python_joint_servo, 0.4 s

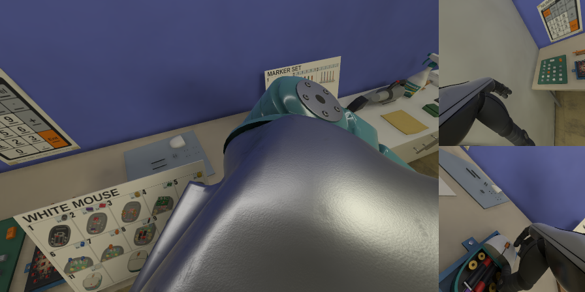R joints -66 -8 34 123 26 -17 9, 46 -443 848, 9 -8 -99, 75 -65 12, 29, tips 16 16 107, 16 77 107, 6 43 74. L joints 25 77 16 113 78 -95 19, 400 459 1250, 0 0 -100, -100 0 0, 96, tips 15 12 123, 21 -106 124, 4 -106 125. Torso joints 414. Base. Head -69 51. Camera 64 -71 1464, 23 -59 -78, -93 -36 0
right.servo_j([-1.150, -0.143, 0.595, 2.144, 0.460, -0.298, 0.153])
right.gripper.move(0.029)
right.move_thumb(0.016, 0.016, 0.107)
right.move_index(0.016, 0.077, 0.107)
right.move_middle(0.006, 0.043, 0.074)
left.servo_j([0.433, 1.336, 0.278, 1.968, 1.363, -1.660, 0.325])
left.gripper.move(0.096)
left.move_thumb(0.015, 0.012, 0.123)
left.move_index(0.021, -0.106, 0.124)
left.move_middle(0.004, -0.106, 0.125)
torso.move(0.414)
base.move(0.000, 0.000, 0.000)
head.move(-1.203, 0.892)

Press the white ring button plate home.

right.servo_j([-1.159, -0.161, 0.606, 2.163, 0.502, -0.307, 0.108])
right.move_middle(0.006, 0.044, 0.074)
left.servo_j([0.437, 1.339, 0.277, 1.966, 1.366, -1.660, 0.325])
torso.move(0.413)
